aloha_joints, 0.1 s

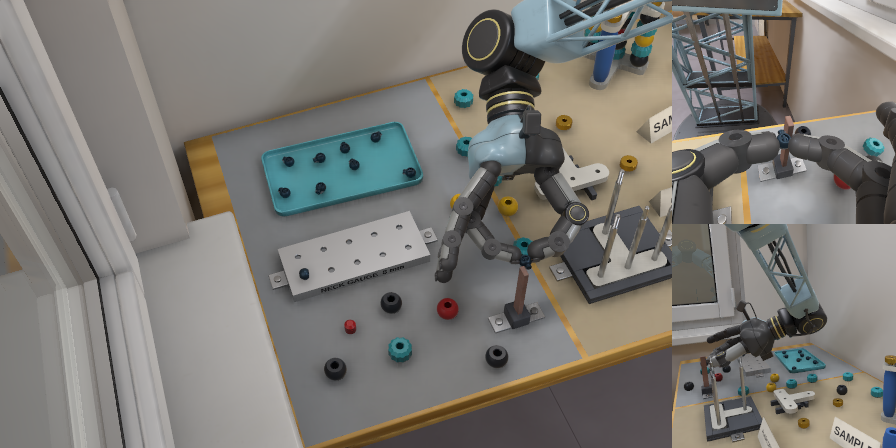R joints 20 66 47 94 -4 94 -49, 506 187 879, -91 18 -38, 18 98 3, 7, tips 0 -16 158, 30 95 176, 0 14 162, -30 95 176. Torso joints 447. Base. Camera -47 462 1715, 62 -6 -78, -19 -98 -8
[0.352, 1.145, 0.820, 1.639, -0.076, 1.634, -0.849, 0.05, 0.000, -0.016, 0.158, 0.030, 0.095, 0.176, 0.000, 0.014, 0.162, -0.030, 0.095, 0.176, 0.447, 0.000, 0.000, 0.000]

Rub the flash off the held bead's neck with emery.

[0.351, 1.113, 0.816, 1.667, -0.083, 1.591, -0.827, 0.00, 0.000, -0.007, 0.152, 0.030, 0.096, 0.176, 0.000, -0.002, 0.153, -0.030, 0.095, 0.176, 0.447, 0.000, 0.000, 0.000]
